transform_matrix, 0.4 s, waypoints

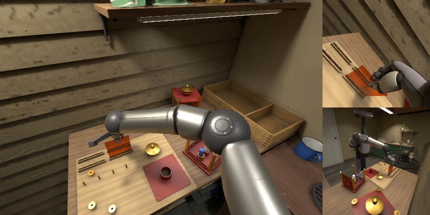R 537 171 118, -1 -1 -100, 91 42 -1, 1, tips 13 31 105, 18 44 105, 4 46 105, -11 44 103. Base. Camera 138 -3 595, 79 -2 -61, -2 -100 0
matrix: -0.418 0.908 -0.006 0.537 0.908 0.418 -0.008 0.171 -0.004 -0.009 -1.000 0.118; gripper: 0.001; thumb: 0.013 0.031 0.105; index: 0.018 0.044 0.105; middle: 0.004 0.046 0.105; ring: -0.011 0.044 0.103
base: 0.000 0.000 0.000

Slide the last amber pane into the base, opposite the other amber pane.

matrix: -0.365 0.931 -0.009 0.535 0.931 0.365 -0.007 0.156 -0.004 -0.011 -1.000 0.163; gripper: 0.000; thumb: 0.013 0.038 0.103; index: 0.017 0.041 0.104; middle: 0.004 0.045 0.105; ring: -0.010 0.041 0.102
